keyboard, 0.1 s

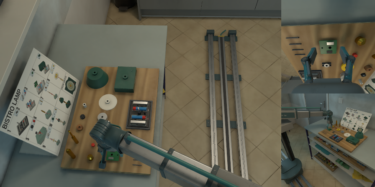R -219 1161 426, 0 100 0, -99 0 10, 70. Base. Camera 1218, -7 85 53, 100 8 0

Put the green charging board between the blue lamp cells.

> f3
